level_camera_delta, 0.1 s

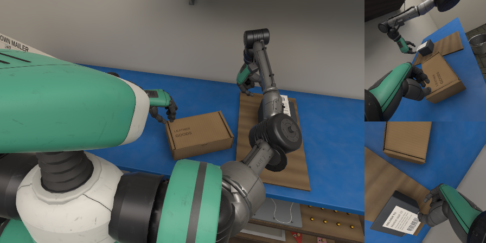R 281 585 674, 67 74 -7, -71 66 25, 19, tips 15 23 124, 15 70 125, 6 43 74, -10 40 66, -21 39 59. L -50 590 538, 23 97 6, -93 23 -28, 7, tips 15 -35 125, 21 -59 125, 4 -56 125, -13 -56 122, -28 -58 109. Base. Camera 1513, 0 74 67, 100 0 0

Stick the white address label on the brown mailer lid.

R529503525498494488497t500502500i500499500m500500500r500500501l500500501 L500500500500500500493t500495500i500505500m500505500r500505500l500505500 B500500500
